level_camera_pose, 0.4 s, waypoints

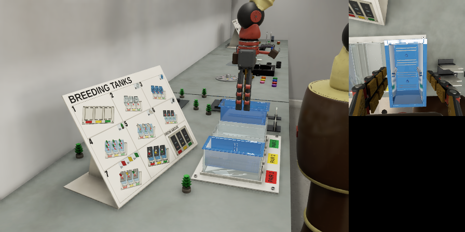R 235 330 1043, 0 100 0, 30 0 95, 89. Base. Camera 479, 0 34 94, 100 1 0
R559582511500600500530500595089 B500500500

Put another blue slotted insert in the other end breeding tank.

R559593511500600500530500595084
